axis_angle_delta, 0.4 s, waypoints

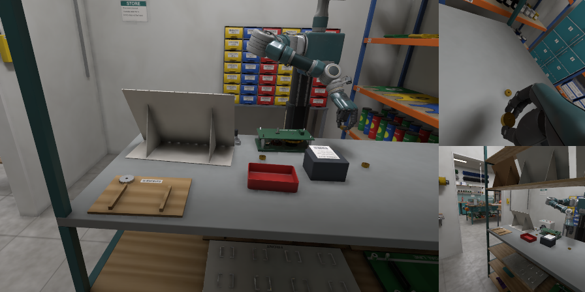R 532 -28 123, -1 0 -100, 91 41 0, 19, tips 15 29 125, 24 64 125, 6 62 125, -10 43 56, -22 42 51. Base. Camera 1528 -601 455, -92 5 -39, 5 100 2

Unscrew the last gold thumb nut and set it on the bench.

position: 6.7 7.4 -0.3; rotation: 0.01 -0.07 -1.00 8.9; gripper: 0.4; thumb: 0.2 1.6 -0.5; index: -0.1 -0.8 -0.2; middle: 0.0 -0.6 -0.3; ring: 0.0 0.0 0.0; little: 0.0 0.0 0.0
base: 0.0 0.0 0.0
